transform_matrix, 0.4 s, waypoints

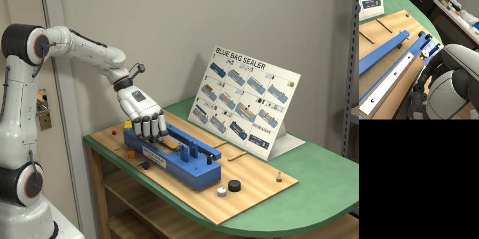R 548 99 80, 1 -2 -100, 14 -99 2, 8, tips 25 45 155, 25 86 157, 9 63 99, -14 59 89, -31 58 80. Base. Camera -321 -1293 960, 52 73 -44, 80 -60 -5
matrix: 0.990 0.139 0.006 0.548 0.139 -0.990 -0.022 0.099 0.003 0.023 -1.000 0.080; gripper: 0.008; thumb: 0.025 0.045 0.155; index: 0.025 0.086 0.157; middle: 0.009 0.063 0.099; ring: -0.014 0.059 0.089; little: -0.031 0.058 0.080
base: 0.000 0.000 0.000

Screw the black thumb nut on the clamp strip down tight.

matrix: 0.990 0.138 0.004 0.549 0.138 -0.990 -0.023 0.099 0.001 0.023 -1.000 0.080; gripper: 0.014; thumb: 0.016 0.041 0.155; index: 0.034 0.090 0.157; middle: 0.009 0.063 0.098; ring: -0.014 0.059 0.088
